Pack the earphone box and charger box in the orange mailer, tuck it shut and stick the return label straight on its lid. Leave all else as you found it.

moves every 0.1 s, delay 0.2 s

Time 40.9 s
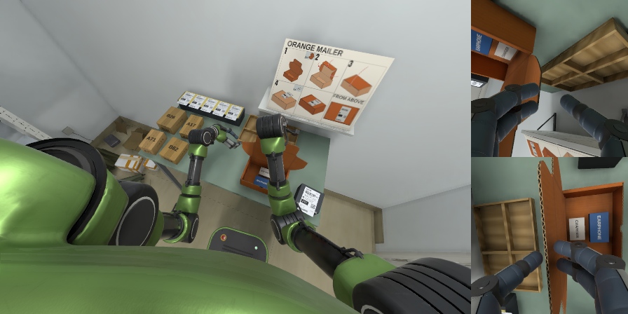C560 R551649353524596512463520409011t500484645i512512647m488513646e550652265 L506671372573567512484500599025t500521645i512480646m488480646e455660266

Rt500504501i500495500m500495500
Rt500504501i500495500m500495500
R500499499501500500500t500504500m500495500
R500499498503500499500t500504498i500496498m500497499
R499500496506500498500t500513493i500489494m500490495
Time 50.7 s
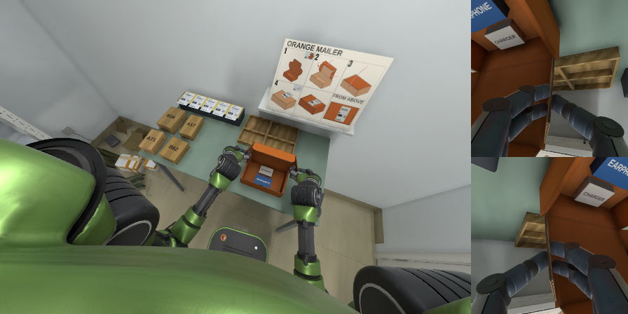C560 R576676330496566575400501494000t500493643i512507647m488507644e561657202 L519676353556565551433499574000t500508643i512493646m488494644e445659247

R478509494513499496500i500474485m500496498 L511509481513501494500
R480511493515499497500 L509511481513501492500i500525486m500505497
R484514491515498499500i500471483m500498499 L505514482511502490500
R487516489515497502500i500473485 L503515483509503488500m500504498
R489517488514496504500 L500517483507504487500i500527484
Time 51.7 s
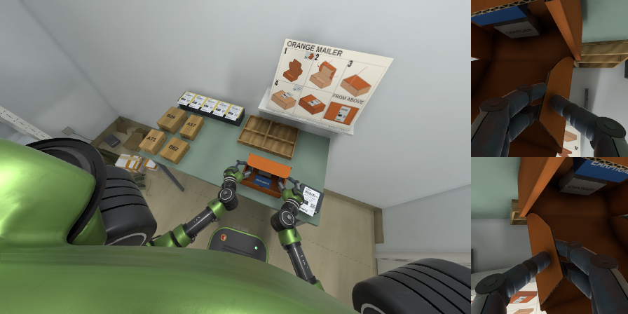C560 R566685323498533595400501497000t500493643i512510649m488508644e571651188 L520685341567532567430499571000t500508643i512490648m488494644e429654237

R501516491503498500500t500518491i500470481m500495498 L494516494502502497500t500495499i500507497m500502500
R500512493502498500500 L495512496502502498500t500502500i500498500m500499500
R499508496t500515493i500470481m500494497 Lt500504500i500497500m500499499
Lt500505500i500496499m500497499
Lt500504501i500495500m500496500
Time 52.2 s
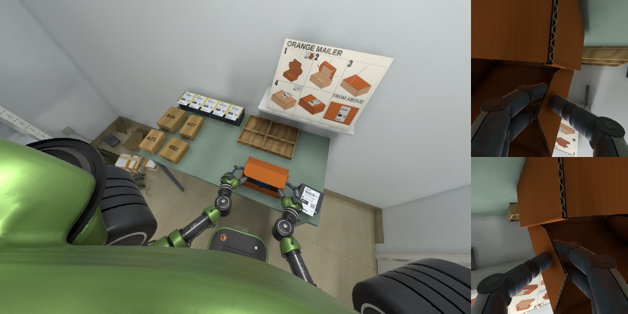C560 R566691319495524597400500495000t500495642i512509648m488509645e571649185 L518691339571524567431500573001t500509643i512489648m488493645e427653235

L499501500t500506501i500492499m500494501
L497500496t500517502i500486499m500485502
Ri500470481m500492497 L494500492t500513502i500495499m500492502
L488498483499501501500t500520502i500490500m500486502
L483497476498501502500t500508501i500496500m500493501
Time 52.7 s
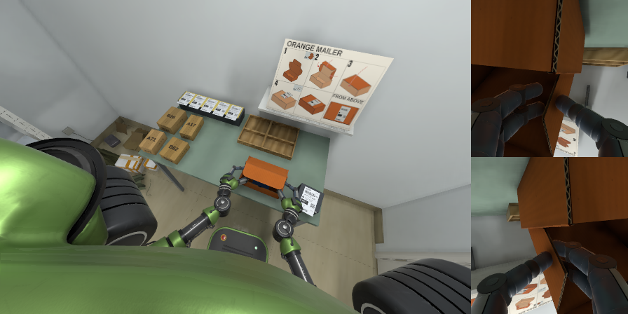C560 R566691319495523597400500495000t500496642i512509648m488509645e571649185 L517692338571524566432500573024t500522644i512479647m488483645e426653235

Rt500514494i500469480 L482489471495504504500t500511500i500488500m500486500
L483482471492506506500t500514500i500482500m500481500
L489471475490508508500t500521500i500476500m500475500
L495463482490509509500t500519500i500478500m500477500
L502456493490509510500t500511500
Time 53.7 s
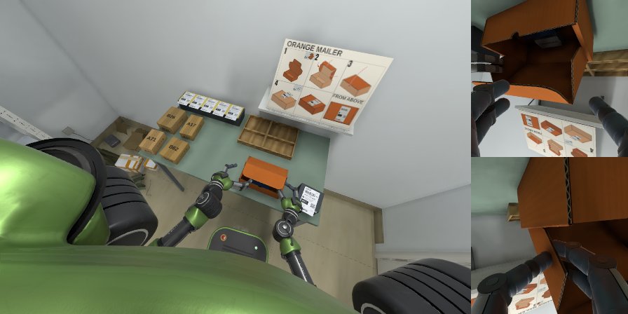C559 R566691319495523597400500495000t500495642i512509648m488509645e571649186 L513670326572551547444504583093t500556646i512446647m488446647e423649227

L531486524483517516500
L532490519481520516500
L531492511480524515500
L529495504481526514500
R500502500 L524501498484524511500
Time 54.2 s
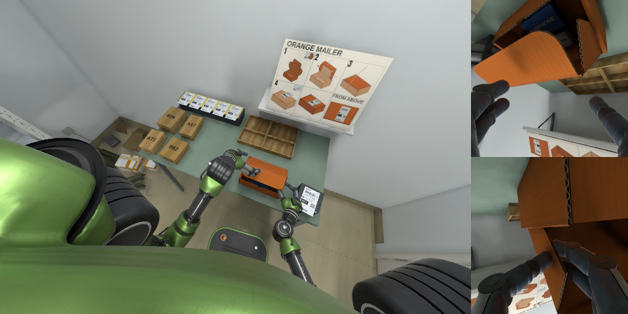C560 R566691319495523597400500495000t500496642i512509648m488510645e571649185 L526663336565575512465516592093t500556646i512446647m488445647e450660253

L521509495488519508500
Rt500512495i500467477 L516519494493511505500
L514524494
L510522495
L507517496
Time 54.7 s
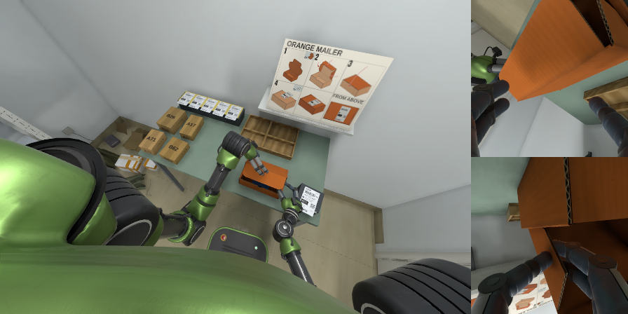C560 R566691319495523597400500495000t500496642i512509648m488510645e571649185 L534667334555582484486528595093t500556646i512446647m488445647e461660267

L503510498500500500500
hold
Rt500511496m500493497
hold
hold
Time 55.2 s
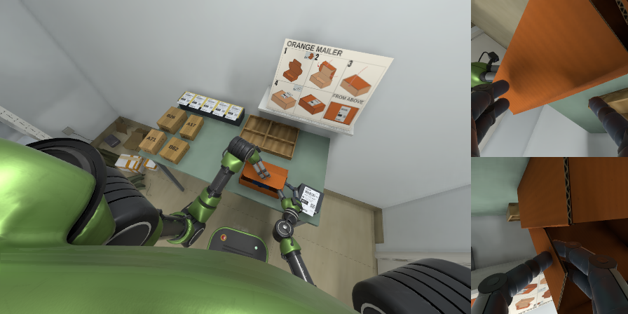C560 R566691319495523597400500495000t500495643i512509648m488510645e571649185 L537673333554582483487529595093t500556646i512446647m488445647e460660265

hold
hold
L499500500
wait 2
L498501499t500498500i500501500m500502500
L497502499501501500500t500491500i500507500m500508500
L495504498502501500500t500496500i500504500m500505500
Rt500508497i500476486m500495498 L494505497503502500500t500499500i500501500m500501500
Rt500503499i500491496m500498499 L495505497t500491500i500508500m500508500
Rt500499500i500501500m500501500 L496503497502501500500t500500499i500501500m500501500
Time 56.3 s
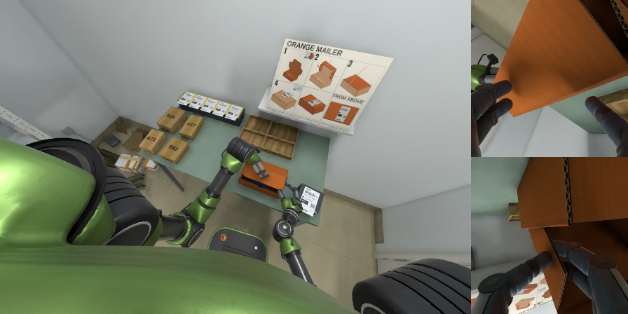C560 R566691319495523597400500495000t500495643i512509648m488510645e571649185 L536674332554582483488527595083t500550646i512450647m488451647e459660264

Rt500498500i500502500m500502500 L497502498
Rt500496500i500503499m500503500 Lt500504500m500497500
Rt500496500i500503499m500504500 Lt500502500i500498500
R499500499t500487502i500511499m500510501
R497500494500501500500i500509499m500507501
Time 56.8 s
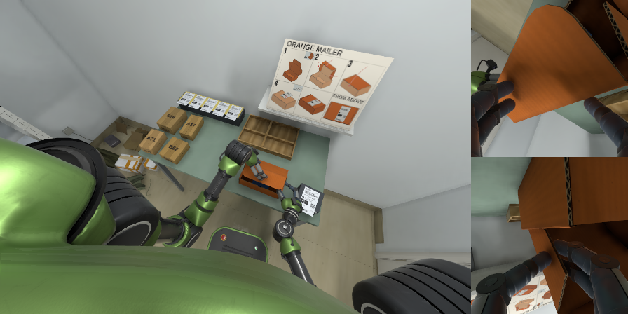C560 R566692319495524597400500494003t500492643i512512648m488512645e571649185 L534675332554583485489525596082t500550645i512451647m488452647e457660262

R496500487i500506499m500504501 Lt500498500i500502500m500502500
R495498476500501500500t500496501 L500501499502500501500t500495500i500503500m500504500
R497496467500501500500t500498501 L500502498504500501500t500489500i500508500m500508500
R507490461500502500500 L500504497508500502500t500481498i500515499m500515499
R518484461501502501500 L499506497512500502500t500486499i500512500m500510500
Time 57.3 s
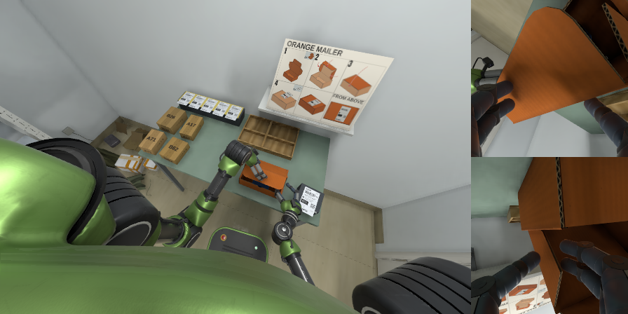C560 R565692314496524597400500496023t500480645i512520647m488520646e577647182 L534675332553583485488524596079t500548645i512451647m488454647e457660261

R526481465502503505500m500501500 L499508496514500503500t500496500i500504500m500502500
R528482470505505511500 L499508496514500502500t500504501i500499501m500496501
R522486477508509519500 L499508497514500502500i500498500m500496500
R516491483511512525500 L499508498514500501500t500502500i500502500m500500501
R511495488513514530500 L500508499513500501500t500496500m500503500
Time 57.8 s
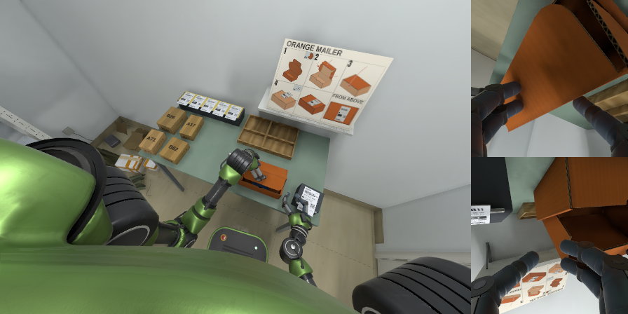C559 R573685299499521598400492500024t500479646i512520647m488520647e573637167 L534678331551586500488507599062t500538645i512458647m488461647e451660256

R510497490514515532500 L501509499513500501500t500492499i500505499m500506499
R509497490514515532500 L501508499512500501500m500506499
R508497489514515532500 L500509499512500501500i500503500
R507497489514515533500 L499509499512500501500t500498500m500505500
R507496490514515533500 L499510499513500501500m500505500
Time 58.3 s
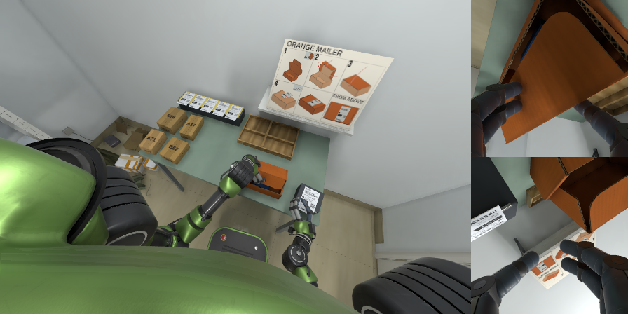C559 R579682293514504599416448514024t500479646i512520647m488520647e582635167 L534681331549586516488488599055t500534645i512462646m488461646e445660251

R507496491513515533500 L499512497514500500500t500497500i500504500m500508500
R507496491513515533500 L498514496514500500500t500496500
R507496490513515533500 L497516494512501500500t500495500
R507496490514515532500 L496517493509501500500
R505498488513515530500 L496516493502500500500t500495500i500503500m500507500
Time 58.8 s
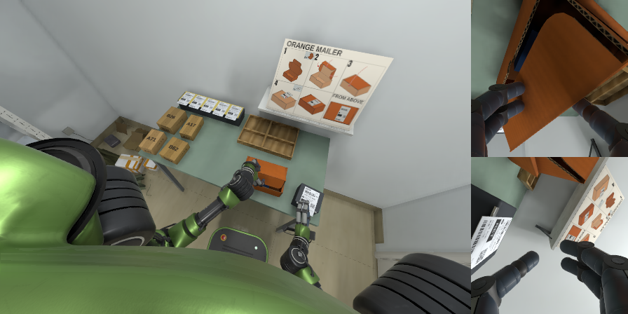C559 R582681289536496593455412514024t500479646i512520647m488520647e591633169 L534685330549581532489469594051t500533645i512465646m488464646e437658247

R503503487512513528500 L496514494496499500500t500495499
R498513485509510521500 L497511496489499500500
R495523485506506514500 L496511496484499500500t500494499m500504500
R493531486503503507500 L496511496482499500500t500496500i500499500m500501500
R494535490 L495513496482499500500t500498500i500498500m500497500
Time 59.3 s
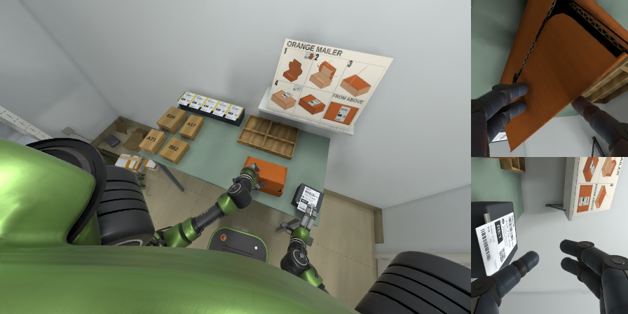C559 R584683283555499584495400502024t500479646i512520647m488520647e607632179 L534689328549581532489469595052t500536645i512468646m488467647e437658247

R495531494 L494514495482499500500t500499500i500496500m500495500
R496524497 L493516494482499501500t500496501i500498500m500497500
R497514499 L492517494481499501500m500499500
L491520494480499501500t500499501i500501500m500502500
L490523494476499500500t500492500i500504500m500504500
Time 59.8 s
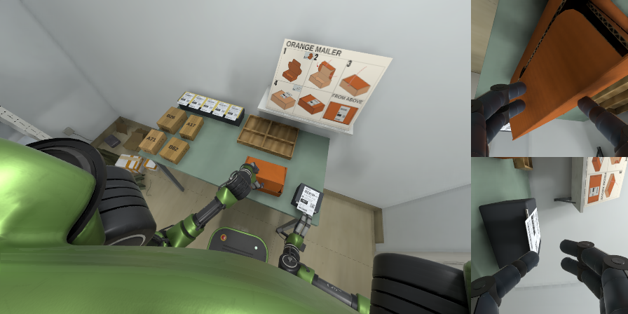C559 R582696279556499583499400500024t500479646i512520647m488520647e617635200 L533688326551584517489487599062t500543645i512465646m488464647e440659248

L490527494473498500500t500489499i500506499m500506499
L489530494470498500500t500486500
L489534494469498500500t500485500i500504499m500504499
L488537492470498501500t500484501i500504500m500504500
R499500502 L499501502500500500500t500484501m500504500
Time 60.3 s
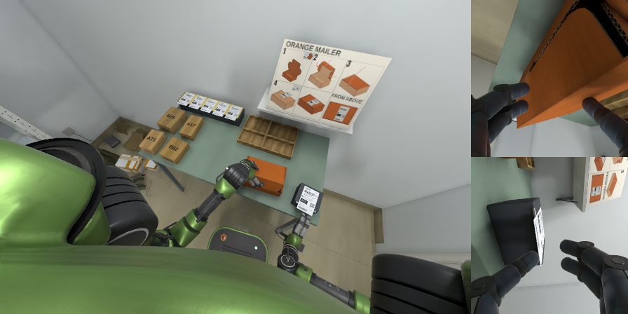C559 R582697279556500583500400500024t500479646i512520647m488520647e616636201 L533686327556583500491507599059t500546643i512470646m488470646e445660251

L499502500503500501500t500487502i500501500m500501500
Lt500494502i500495501m500498500
Lt500504502i500492501m500492501
L501498500497499500500i500491501m500492501
Lt500504500
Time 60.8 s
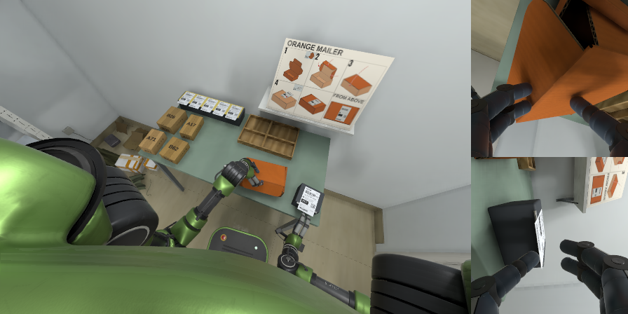C560 R582696279556500583500400500024t500479646i512520647m488520647e618635199 L533686326557582499492508599046t500533645i512470646m488470646e446659249

Lt500503500i500497500
Li500499500
hold
Lt500498500i500502500m500502500
L499499499500499500500t500493499i500505499m500506499
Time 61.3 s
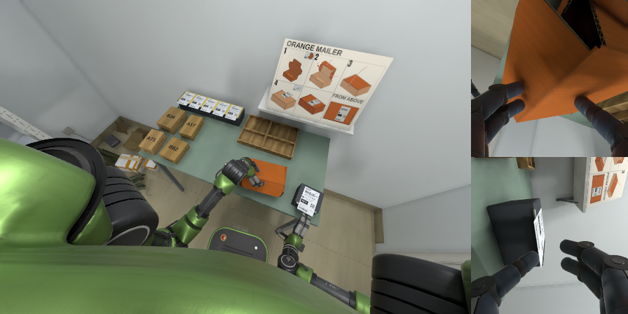C560 R582696279556500583500400500024t500479646i512520647m488520647e617635199 L533686326557582497491509599058t500538646i512463647m488464647e446660250

L499499499499498501500
L500498499499497501500t500496500i500502500m500502500
L501498499499497502500t500504500i500496500m500495500
L501497499499496502500t500507501i500494501m500492501
L501496500499496502500t500508500i500493500m500492500
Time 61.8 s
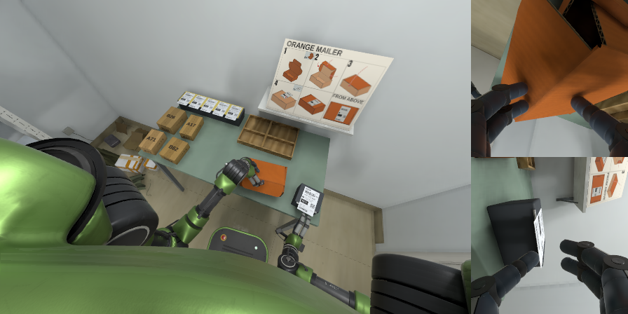C560 R582696279556500583500400500024t500479646i512520647m488520647e617635199 L533685326556583498488510599050t500534645i512466646m488467646e446660250

L501496500498495502500t500508500i500494500m500494500
L501496500498496502500t500508500i500494500m500494500
L501496500498496502500t500505500
L501496499499496502500t500504500i500495500m500494500
L501497499499496502500m500496500
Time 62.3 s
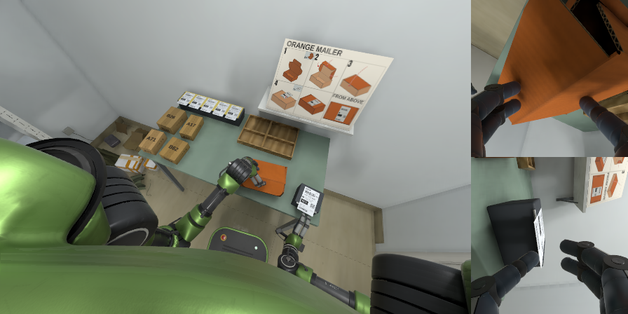C560 R582696279556500583500400500024t500479646i512520647m488520647e617635199 L534684326553585500481512598071t500546645i512457647m488458647e448660253

L501496500499496501500t500503500i500495500m500495500
L501496501498497501500t500503500
L501496501497498500500t500504500i500495500m500495500
L500496501497499500500
L499496502497499499500t500505500i500495500m500495500
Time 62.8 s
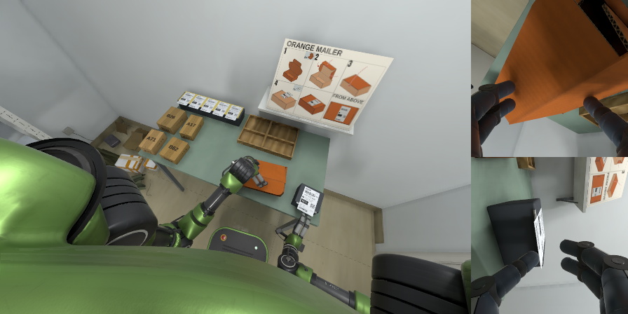C560 R582696279556500583500400500024t500479646i512520647m488520647e617635199 L535682327552586500476514596082t500550645i512451647m488451647e450660255

L499495503497500499500
L500495503497500499500t500505500i500495500m500495500
L500495503497500499500
L500495502t500503500i500496500m500496500
L499495502498500499500t500502500
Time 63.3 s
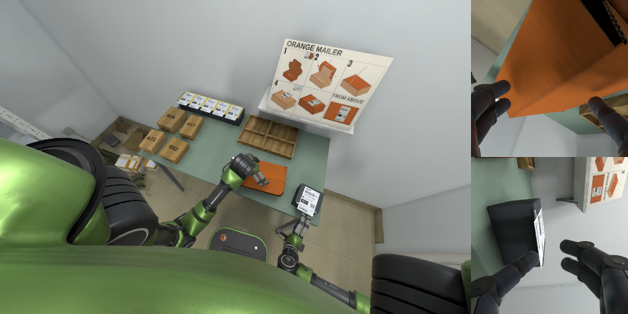C560 R582696279556500583500400500024t500479646i512520647m488520647e617635199 L535680328552585497476519595093t500556645i512446647m488445647e452660257

L500496502498500499500
L499497502498500499500
L499498501
hold
hold
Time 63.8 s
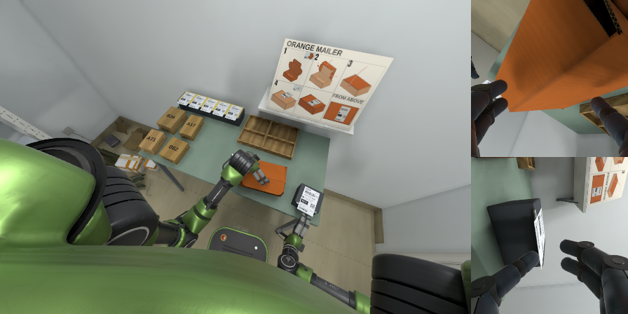C560 R582696279556500583500400500024t500479646i512520647m488520647e617635199 L535679329553584494476522595097t500558646i512443647m488443647e454660258

L499501498502500501500t500503500i500497500m500497500
L498504496504500501500
L498508493509501502500t500503500
L497510491512501503500t500499500
L497511491514501504500t500495500i500503500m500503500
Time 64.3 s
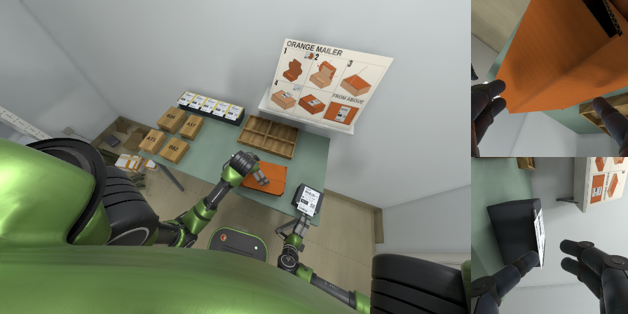C560 R582696279556500583500400500024t500479646i512520647m488520647e617635199 L535680328552585498476517595102t500560646i512441647m488441647e452660256

L498510493513500503500t500497500i500503500m500502500
L499508497511500503500t500497500i500504500m500504500
L500506499509500502500t500496500
L500505501508500502500t500486501i500509501m500509501
L500504501507500501500t500495500i500505500m500504500
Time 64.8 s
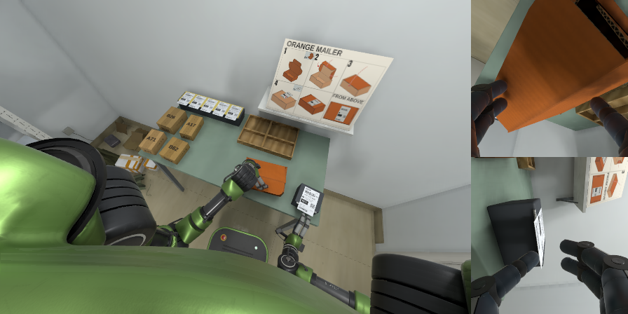C560 R582696279556500583500400500024t500479646i512520647m488520647e617635199 L535684326548587513476499597095t500556646i512444647m488444647e446660252

L500504501507500501500t500499500m500503500
L499503502507500501500t500499500i500501500
L500503502506500501500t500495500i500503500m500502500
L500503502506500501500t500494500i500503500
L500503502506500501500t500495499i500504500m500503500
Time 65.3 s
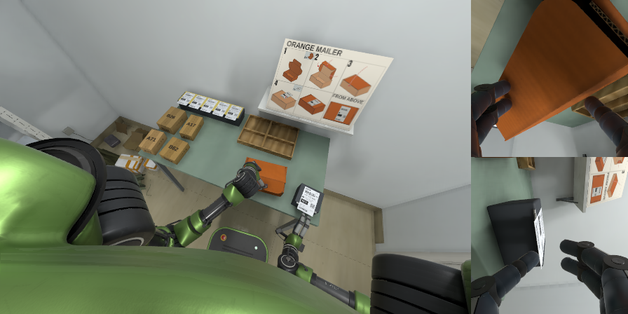C560 R582696279556500583500400500024t500479646i512520647m488520647e617635199 L535686327546586522476488596083t500548646i512447647m488448647e444659251

L500503502506500501500t500495499i500505500m500505500
L500502503505500501500t500496499i500506500m500506499
L500502503505500501500t500496500i500506500m500507500
L500502503505500501500t500495500i500506500m500506500
L500502502505500500500t500494500i500505500m500506500
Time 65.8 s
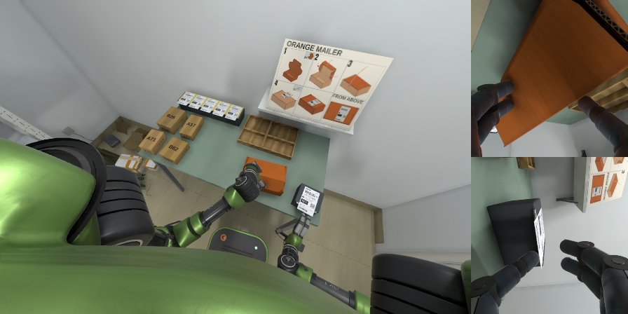C560 R582696279556500583500400500024t500479646i512520647m488520647e617635199 L536686328545585528477480595072t500542645i512453647m488452646e443659251

L500501502505500500500i500505500m500506500
L500501503505500500500t500495500i500505500m500507500
L500501503505500501500t500495500i500505500m500508500
L500501503505500501500m500508500
Lt500495500i500504500m500507500
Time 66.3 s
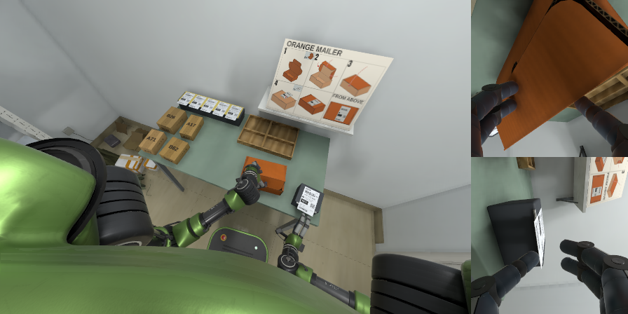C560 R582696279556500583500400500024t500479646i512520647m488520647e617635199 L536687330544582535477473593063t500537645i512458647m488456646e442659251

L500501501503500500500t500495499i500504500m500507500
Lt500495499i500504500m500507500
L499501501t500495499m500508500
hold
Lt500495500i500503500
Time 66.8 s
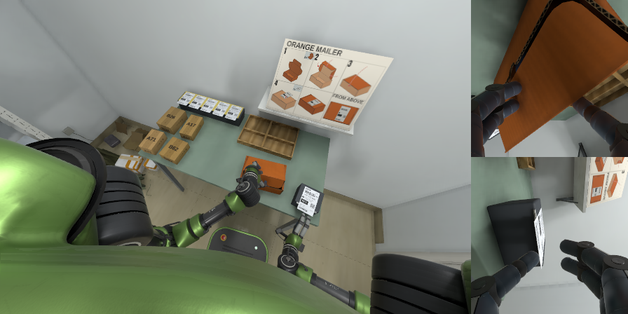C560 R582696279556500583500400500024t500479646i512520647m488520647e617635199 L536687330544581538477469592059t500535645i512461647m488458647e441659251

hold
hold
R498498500499501503500 Lt500497500i500501500m500506500
R497495501497503506500 Lt500498500m500505500
R496491501495507512500 Lt500499500i500499500m500504500
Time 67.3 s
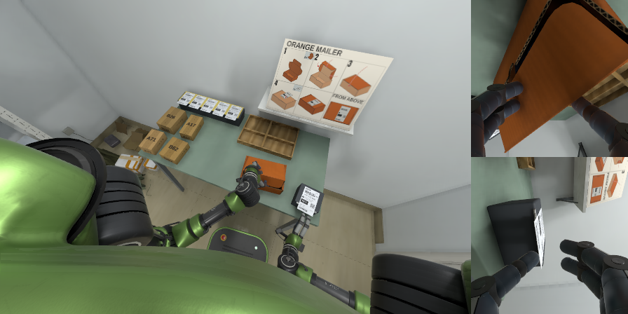C560 R582696279556500583500400500024t500479646i512520647m488520647e617635199 L536687330544581538477469592057t500534645i512462647m488458647e441659251

R494486503493509516500
R493481506493511521500 Lt500499500
R493477511495512523500 Lt500501500m500503500
R494472518499513524500
R496468525503515525500
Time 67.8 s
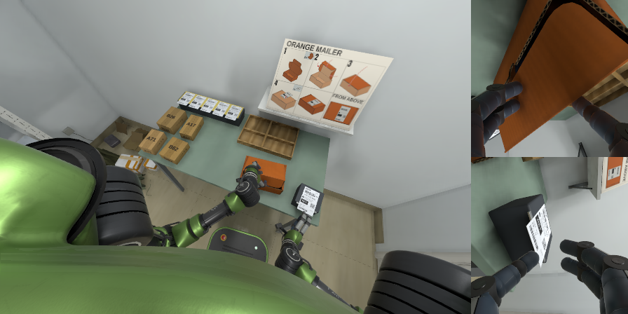C559 R580691280564523573525404508024t500479646i512520647m488520647e603635179 L536687330544581538477469592058t500535645i512461647m488458647e441659251

R501466534506517525500 Lt500498500i500501500m500504500
R505466541508518526500 Lt500496500i500502500m500505500
R510470549509519526500 Lt500495500i500503500
R513475556508520527500
R515483561505519526500 Lt500497500i500502500
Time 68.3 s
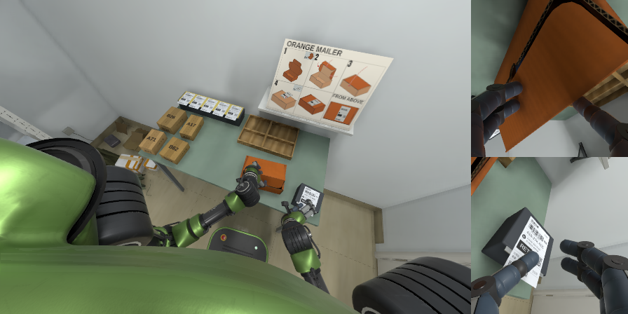C559 R581678294568543559560420490024t500479646i512521647m488520647e571644176 L536687330544581538477469592058t500535646i512461647m488458647e441659251

R514490565501517526500 Lt500498500i500501500m500504500
R511496566497514525500 Lt500499500
R507500566493511524500
R502503565489507523500 Li500500499m500503500
R498504564486505523500 Lt500500499
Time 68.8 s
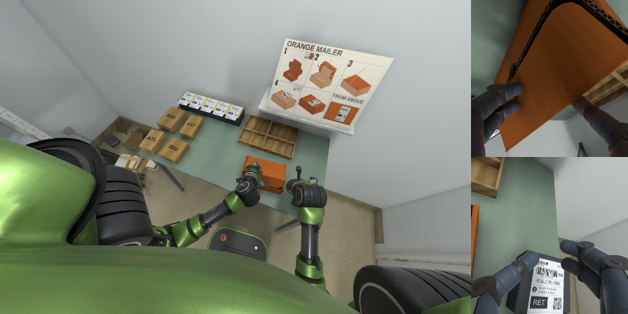C560 R587675321560568543580447471024t500479646i512521647m488520647e559659212 L536687330544581538477469592058t500535646i512461647m488458647e441659251

R492504561484502522500
R488504557483501522500
R482505551482498521500 Lt500497500i500501501m500504500
R478506546482497520500 Lt500495500i500503501m500506500
R473509539483495520500 Lt500494499
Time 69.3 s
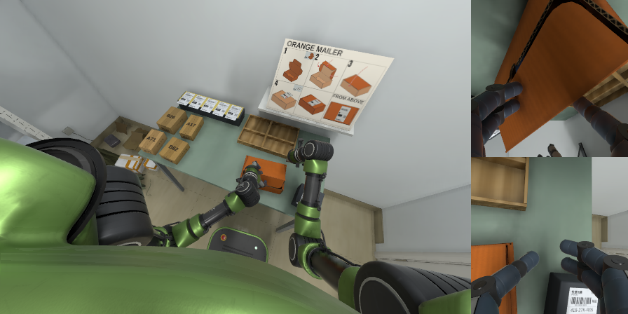C560 R583678347535591522593470477024t500479646i512521647m488520647e565657253 L536687330544581538477470592059t500536645i512461646m488458647e441659250

R470513533485495520500 L500500499t500496500i500503500
R466519527487496521500 Lt500497500i500502500m500505500
R463525521488496522500 Lt500498500i500501500m500504500
R462531516490498521500 Lt500499500i500500499
R462534511493499520500 Lm500503500
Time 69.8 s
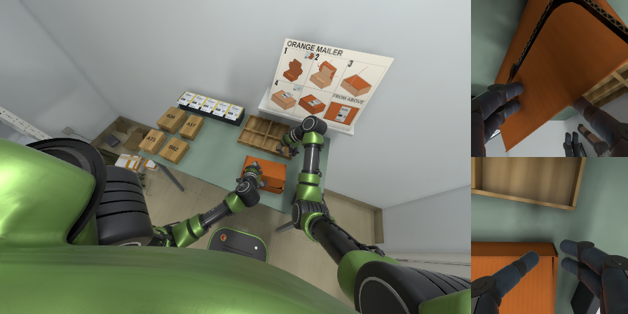C560 R569685361505600500599495488024t500479646i512521647m488520647e569647275 L536687330544581538477469592057t500535645i512462647m488459647e441659250

R464534507496500515500 Lt500499500i500499500
R468531504498500510500 Lt500499500
R473527500 Lm500502500
R478521497
R485514493 Lt500498500i500501500m500503500
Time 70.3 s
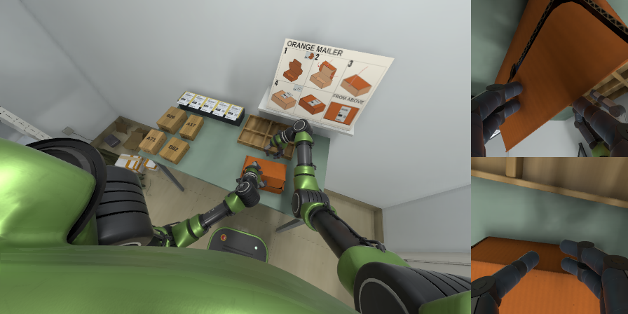C560 R554699364484598492598515488024t500479646i512521647m488520647e568643281 L536687330544581538477469592059t500536645i512461647m488458647e441659250

R490508490 Lt500497500i500502500m500504500
R495504488 Lm500505500
R497501489
R498500490m500499500
R498500492 Lt500499500i500501500m500504500
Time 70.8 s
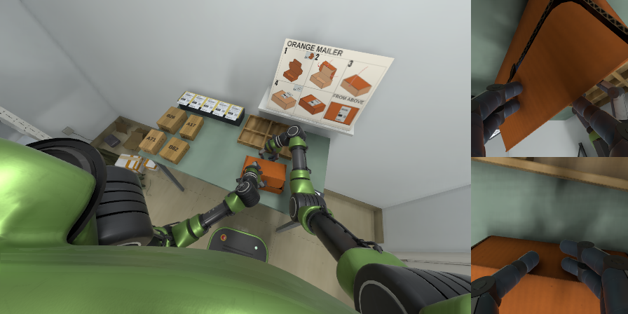C560 R549703361484599493598515489025t500479646i512521647m488521647e566646277 L536687330544581538477470592058t500534645i512461647m488458647e441659250

R498500494 Lt500501500
Rm500497500
Li500499500m500504500
hold
Rm500496499
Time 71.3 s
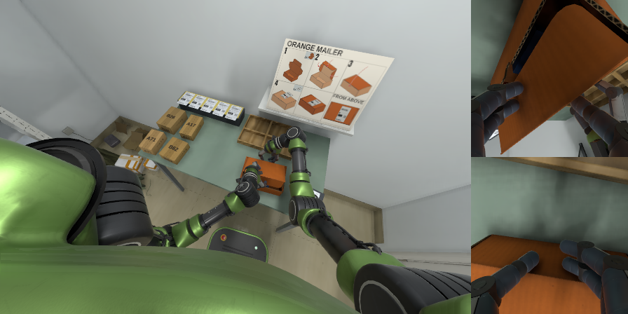C560 R549703360484599493598515489025t500479646i512521647m488522647e565647275 L536687329544581537477470593058t500534645i512462647m488457647e441659250

Lt500499500i500501500
Rm500496499 L501500500502500500500t500495499i500504499m500508499
Rm500496499 L501500500503500500500
Rm500496499 L501501499505500500500
Rm500496499 L501503499506500501500i500501500
Rm500496499 L500505497t500498500
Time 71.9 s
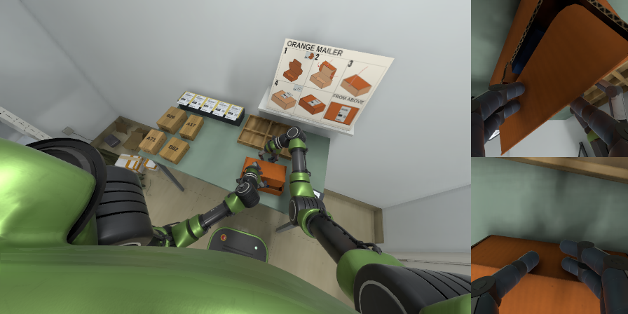C560 R549703360484599493598515489024t500479646i512521647m488521647e565647275 L536687329545580540478467592053t500532645i512464646m488459646e440659250

Rm500495499 L499507495
L499508495500500500500
L499507495498500500500t500496499i500503500m500507500
hold
hold
